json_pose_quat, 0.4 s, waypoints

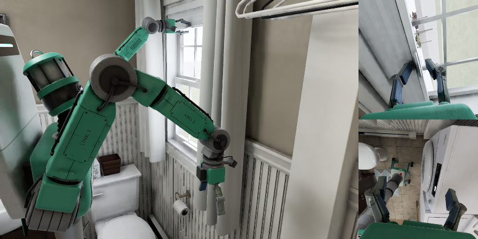R 469 -278 1254, 0 0 -100, 0 -100 0, 116. L 655 484 1838, 99 16 0, 0 0 -100, 34. Base. Camera 156 -893 1723, 30 91 -28, 95 -32 1
{"right": {"position": [0.469, -0.278, 1.254], "rotation": [0.000, -1.000, 0.000, 0.001], "gripper": 0.116}, "left": {"position": [0.655, 0.484, 1.838], "rotation": [0.540, -0.539, 0.458, -0.455], "gripper": 0.034}, "base": [0.000, 0.000, 0.000]}

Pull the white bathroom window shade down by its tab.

{"left": {"position": [0.654, 0.485, 1.839], "rotation": [0.541, -0.539, 0.458, -0.456], "gripper": 0.000}}
